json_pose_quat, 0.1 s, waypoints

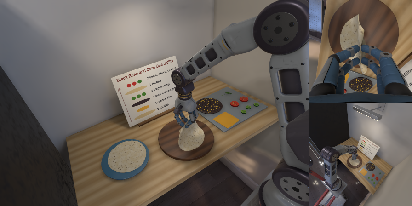R 743 34 112, -1 0 -100, 94 35 -1, 1, tips 18 -9 145, 18 9 145, -18 8 145, -18 -9 145. Camera 261 474 698, 71 -42 -57, -58 -80 -14
{"arm": {"position": [0.743, 0.034, 0.112], "rotation": [0.003, -0.570, -0.822, 0.003], "gripper": 0.001, "thumb": [0.018, -0.009, 0.145], "index": [0.018, 0.009, 0.145], "middle": [-0.018, 0.008, 0.145], "ring": [-0.018, -0.009, 0.145]}}

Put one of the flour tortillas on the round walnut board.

{"arm": {"position": [0.783, 0.047, 0.062], "rotation": [0.001, -0.559, -0.829, 0.000], "gripper": 0.000, "thumb": [0.018, -0.002, 0.142], "index": [0.018, -0.001, 0.141], "middle": [-0.018, -0.002, 0.141], "ring": [-0.018, 0.000, 0.141]}}
